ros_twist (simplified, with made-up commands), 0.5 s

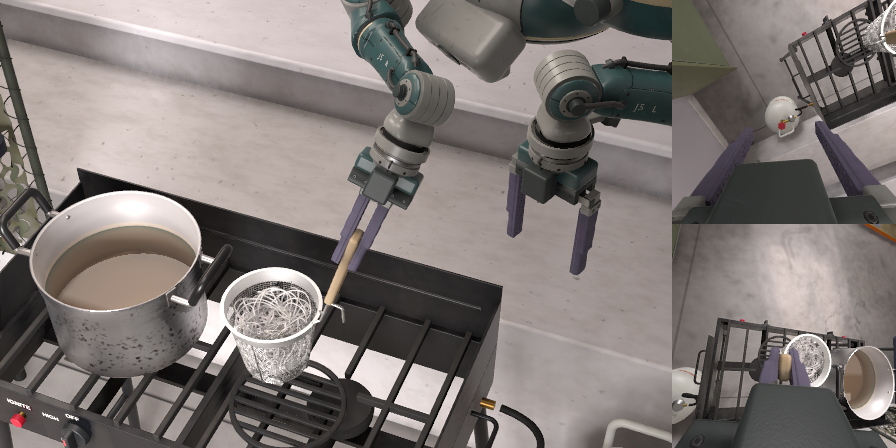R 466 69 370, 51 -9 -86, 35 -89 30, 11. L 349 281 450, 0 0 -100, 0 -100 0, 80. Camera 1159 787 1375, -50 -53 -69, -71 71 -3

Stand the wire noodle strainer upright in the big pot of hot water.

right_twist: {linear: {x: 0.000, y: 0.000, z: 0.001}, angular: {x: 0.00, y: 0.00, z: 0.00}}
right_gripper: {position: 0.000}
left_twist: {linear: {x: 0.000, y: 0.001, z: 0.001}, angular: {x: 0.00, y: 0.00, z: 0.00}}
left_gripper: {position: 0.080}
